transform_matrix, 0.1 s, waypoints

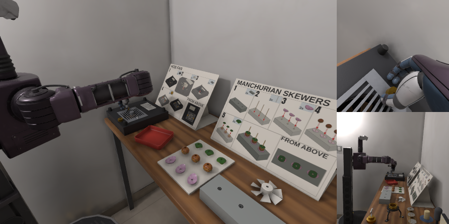R 517 70 67, 0 0 -100, 14 99 0, 28, tips 13 19 105, 20 60 106, 6 60 105, -8 34 53, -18 33 48. Base. Camera -71 -706 491, 71 55 -44, 59 -81 -5
matrix: -0.991 0.136 0.004 0.517 0.136 0.991 -0.001 0.070 -0.005 0.000 -1.000 0.067; gripper: 0.028; thumb: 0.013 0.019 0.105; index: 0.020 0.060 0.106; middle: 0.006 0.060 0.105; ring: -0.008 0.034 0.053; little: -0.018 0.033 0.048
base: 0.000 0.000 0.000

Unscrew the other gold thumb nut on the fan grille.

matrix: -0.991 0.137 0.002 0.534 0.137 0.991 0.000 0.072 -0.002 0.000 -1.000 0.067; middle: 0.005 0.060 0.105; little: -0.018 0.033 0.049
